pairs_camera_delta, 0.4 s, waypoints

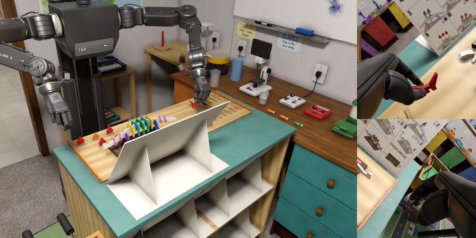R -388 20 1000, -4 86 51, 64 41 -64, 19, tips 13 24 105, 20 55 105, 5 55 105, -9 34 55, -19 34 49. L 85 -76 1311, -18 88 45, -49 -47 73, 0, tips 13 -30 104, 14 -44 105, 5 -36 57, -9 -35 50, -18 -34 46. Base. Camera 721, 4 -86 -51

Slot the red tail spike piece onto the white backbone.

R: position x=+0 y=+0 z=+0 grip=+1 thumb thumb_x=+0 thumb_y=+0 thumb_z=+0 index index_x=+0 index_y=+0 index_z=+0 ring ring_x=+0 ring_y=+0 ring_z=+0 little little_x=+0 little_y=+0 little_z=+0 | L: position x=-44 y=+13 z=-38 rotation rx=-1.5 ry=+25.5 rz=+15.4 thumb thumb_x=+1 thumb_y=-4 thumb_z=-1 index index_x=+1 index_y=+5 index_z=-2 middle middle_x=+0 middle_y=+0 middle_z=+1 ring ring_x=+0 ring_y=+0 ring_z=+0 little little_x=+0 little_y=+0 little_z=+0 | base forward=+0 left=+0 turn_left=+0.0
